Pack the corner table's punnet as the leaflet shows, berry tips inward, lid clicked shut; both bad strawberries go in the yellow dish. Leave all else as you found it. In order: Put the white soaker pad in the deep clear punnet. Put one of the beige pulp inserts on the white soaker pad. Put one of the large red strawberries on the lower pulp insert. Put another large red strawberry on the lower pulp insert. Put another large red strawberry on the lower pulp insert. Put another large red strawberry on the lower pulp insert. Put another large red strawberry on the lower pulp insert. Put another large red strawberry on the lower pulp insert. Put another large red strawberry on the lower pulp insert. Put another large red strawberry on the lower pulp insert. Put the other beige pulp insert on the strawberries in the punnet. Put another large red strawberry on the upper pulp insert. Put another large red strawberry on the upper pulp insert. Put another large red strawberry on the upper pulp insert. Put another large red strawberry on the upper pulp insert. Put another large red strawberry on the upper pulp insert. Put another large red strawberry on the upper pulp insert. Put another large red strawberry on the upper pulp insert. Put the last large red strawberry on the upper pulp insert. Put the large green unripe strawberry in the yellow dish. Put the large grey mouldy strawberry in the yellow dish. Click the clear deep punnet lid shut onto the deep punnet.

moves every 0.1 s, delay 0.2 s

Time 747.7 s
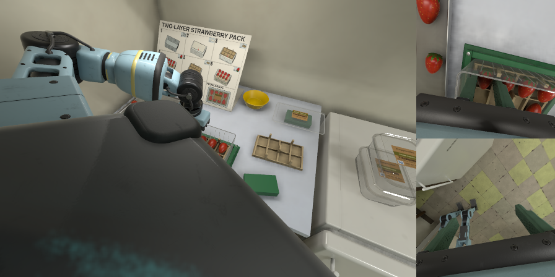C549 R604585193499600500560500420110e586518119 L484626356495600502590505457030e413548348 E553550

hold
L500487500
L500473500
L499462500
L497458501500502500500
L488467506499510500500
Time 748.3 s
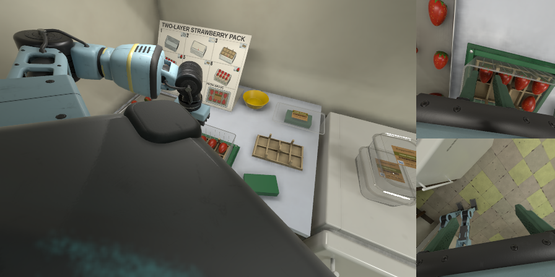C549 R604585193499600500560500420110e586518119 L484618356495600502590505457030e412547347 E553550

L478481511499519501512
L466493517498528500500
L459499520498535500500e469497476
L455506522498538500500
L456511522498539499500
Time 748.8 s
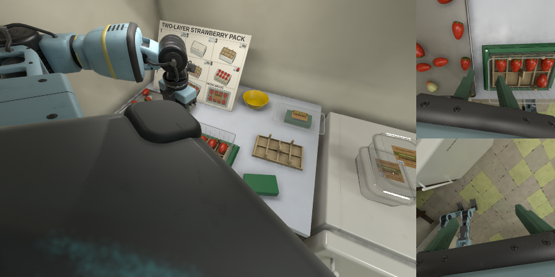C549 R604585193499600500560500420110e586518119 L470606363497600501566503425042e399543338 E553550

L456519522499539499500
L457526521499538499500
L464526518500532500500e491500489
L474520513500523500500e494502493
L486511508500513500500
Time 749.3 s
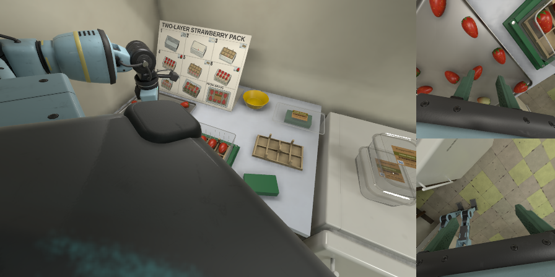C549 R604585192499600500560500420110e586518118 L448616374500600500504500400042e390541328 E553550

L495504503500505500500
hold
hold
L500501500500502500497
L501510500500511500500
L503519501500518500500
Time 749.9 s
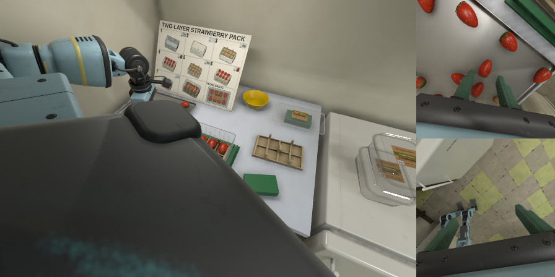C549 R604585193499600500560500420110e586518119 L444620376500600500492500400042e389542328 E553550

L502522501500513500500
L501519501500505500497
L500511500
L500503500501500500497
hold
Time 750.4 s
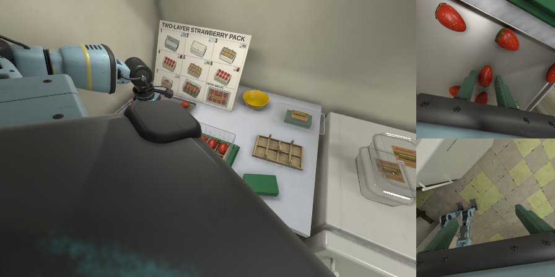C549 R604585193499600500560500420110e586518119 L445629376500600499473499404036e392542331 E553550

L500500500500500500497
hold
L500500500500500500497
hold
L500498500500500500497
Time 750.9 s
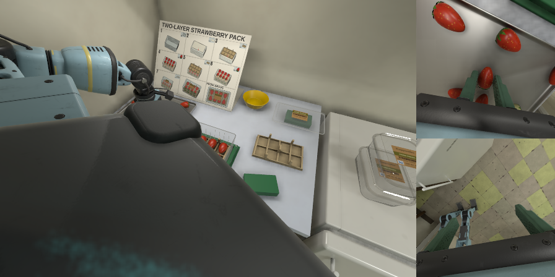C549 R604585193499600500560500420110e586518119 L445629377500600500473500404028e392542331 E553550

L500488500
L500475499500500500497
L501460498500499500500e491500489
L505452496500496500500e492502490
L515457488500488500500
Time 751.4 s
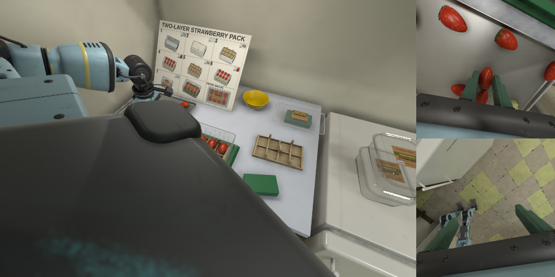C549 R604585193499600500560500420110e586518118 L445622376500600500473500404026e389541328 E553550

L526469479499480500500
L536483471499472500500
L542494467500467500500
L544499465500466499500
L544500464499466499500
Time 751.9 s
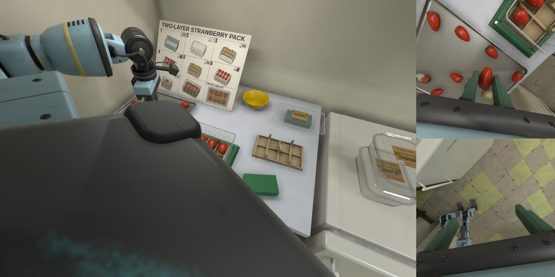C549 R604585192499600500560500420110e586518118 L457604366500600500507500400026e391541330 E553550

L544501465499466499500
L544501465499466499500
L543502465500466499500
L543505465500465500500
L538507469499470500500
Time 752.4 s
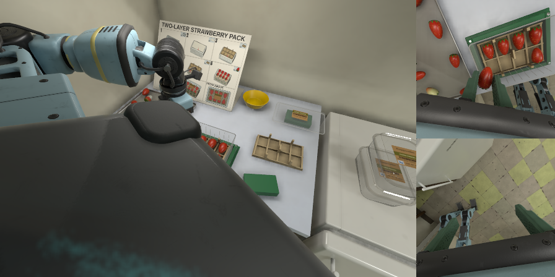C549 R604585192499600500560500420110e586518118 L481604347500600500565500424026e406544344 E553550

L528506478499478499500e531503517
L516504487500486499500e518499509
L506501495e508501503
hold
hold
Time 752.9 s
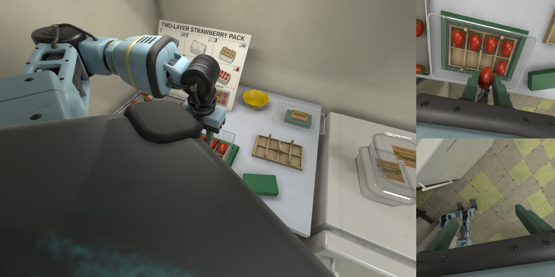C549 R604585193499600500560500420110e586518119 L496607335500600500590500457026e421547352 E553550

hold
L500500500
L500502500
L500512500
L500524501
